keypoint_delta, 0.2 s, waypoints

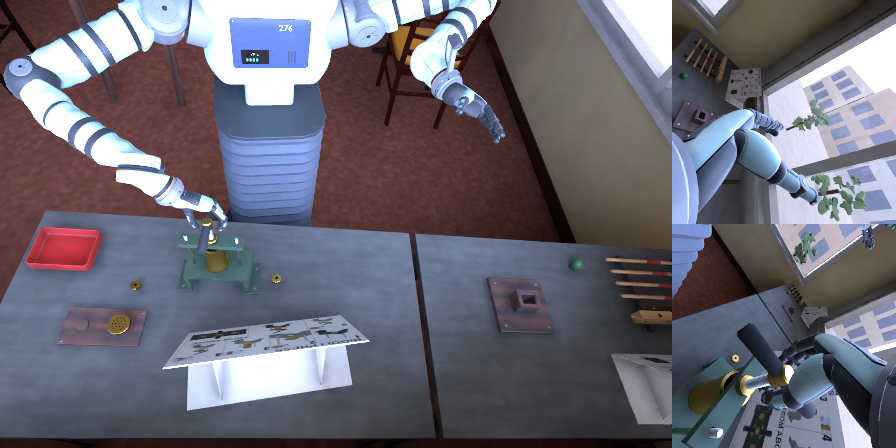R -198 803 497, 10 98 -17, 100 -10 2, 41, tips 13 12 105, 20 66 105, 5 66 105. L 341 477 567, -11 -17 -98, -92 -35 17, 81, tips 13 10 103, 18 -89 104, 3 -89 105. Base. Camera 1094, 11 83 54, 99 -13 0

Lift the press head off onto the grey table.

R500512500508498500492500500t500504500i500495500m500495500 L500500500499500500499500500 B500500500
